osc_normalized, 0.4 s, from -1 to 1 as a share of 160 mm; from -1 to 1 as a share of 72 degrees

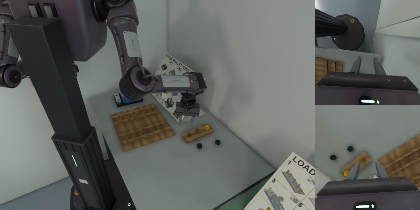R 101 -493 877, 0 1 -100, -12 99 1, 48. L 227 201 941, 0 0 -100, 70 71 0, 37. Base. Camera -671 -554 1590, 76 21 -61, 24 -97 -2

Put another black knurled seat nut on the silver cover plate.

[-0.100, -0.336, -0.067, -0.006, -0.004, 0.232, 0.13, 0.000, -0.002, 0.000, 0.000, 0.000, 0.000, 0.33, 0.000, 0.000, 0.000]
